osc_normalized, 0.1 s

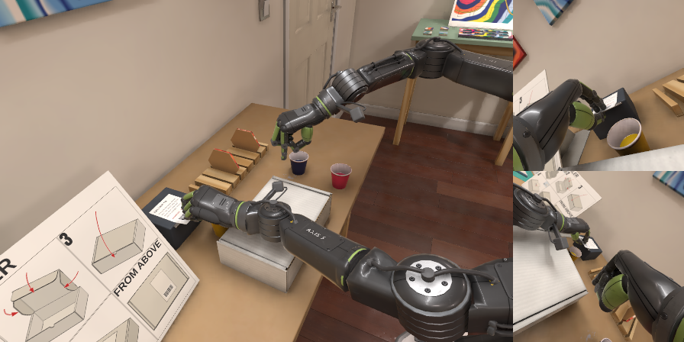R 626 -102 153, 28 15 -95, 83 46 32, 0, tips 21 44 80, 17 47 124, 6 44 74, -10 40 67, -22 39 60. L 801 73 85, 70 -14 -70, -71 3 -71, 2, tips 15 -38 124, 24 -54 125, 6 -57 126, -10 -40 63, -21 -39 57. Base. Camera 473 565 614, 26 -76 -60, -96 -29 -5

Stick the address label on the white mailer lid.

[0.000, 0.000, 0.000, 0.000, 0.000, 0.000, 1.00, 0.000, 0.000, 0.000, 0.000, 0.000, 0.000, 0.000, 0.000, 0.000, 0.000, 0.000, 0.000, 0.000, 0.000, 0.000, 0.000, 0.000, 0.000, 0.000, 0.000, 0.000, 1.00, 0.001, -0.009, -0.005, 0.000, 0.000, 0.000, 0.002, 0.009, -0.006, 0.000, -0.003, -0.009, -0.001, -0.003, -0.007, 0.000, 0.000, 0.000]
